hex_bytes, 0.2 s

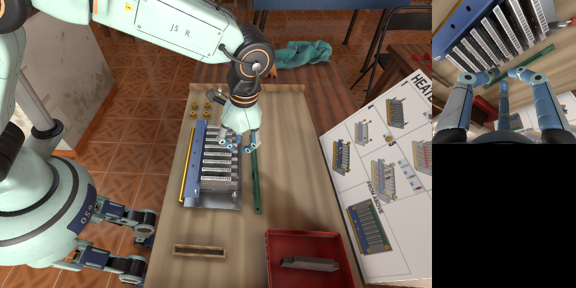R 44 439 358, -2 100 0, 93 2 36, 18, tips 0 -17 146, 15 8 146, -15 9 146. Base. Camera 566, -3 77 64, 100 3 0

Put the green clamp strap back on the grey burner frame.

7239BB8EB7EF803ADCDDF800800800800800800800800800800800800
